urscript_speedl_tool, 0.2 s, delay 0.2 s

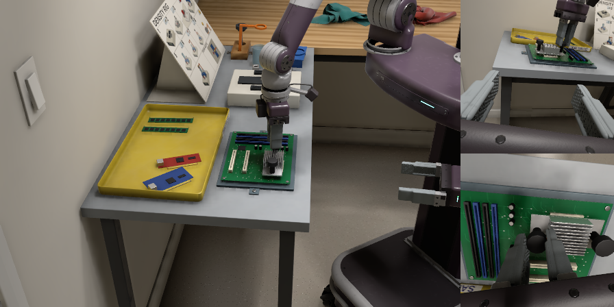R 89 738 1163, -1 100 -1, 14 -1 -99, 24. L 369 735 976, -95 7 31, 32 2 95, 94. Base. Camera 1609, -2 55 83, 100 3 0

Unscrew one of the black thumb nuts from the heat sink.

speedl(in_tool([0.000, -0.001, 0.000, 0.01, -0.02, -2.25]), a=5) # right
rq_move(255) # right
speedl(in_tool([0.000, 0.000, 0.000, 0.00, 0.00, 0.00]), a=5) # left
rq_move(0) # left
set_base([0.000, 0.000, 0.00])
